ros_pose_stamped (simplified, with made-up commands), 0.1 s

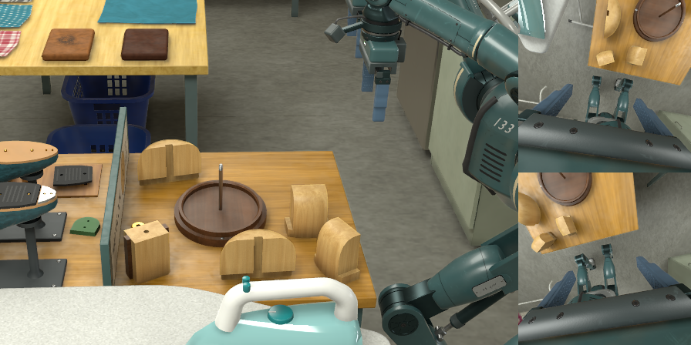R 381 -170 366, 0 0 -100, 0 -100 0, 110. L 396 129 375, 0 0 -100, 0 -100 0, 110. Base. Camera 692 1508 1039, -6 -86 -51, -100 5 3
right_pose: {position: {x: 0.3807, y: -0.1698, z: 0.3663}, orientation: {x: 1.000, y: 0.000, z: 0.000, w: 0.000}}
right_gripper: {position: 0.1100}
left_pose: {position: {x: 0.3965, y: 0.1293, z: 0.3753}, orientation: {x: 1.000, y: 0.000, z: 0.000, w: 0.000}}
left_gripper: {position: 0.1100}
base: {forward: 0.0000, left: 0.0000, turn_left: 0.000}

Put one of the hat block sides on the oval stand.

right_pose: {position: {x: 0.3802, y: -0.1697, z: 0.3665}, orientation: {x: 1.000, y: 0.000, z: 0.000, w: 0.000}}
left_pose: {position: {x: 0.3960, y: 0.1293, z: 0.3755}, orientation: {x: 1.000, y: 0.000, z: 0.000, w: 0.000}}
base: {forward: 0.0553, left: -0.0204, turn_left: 0.005}
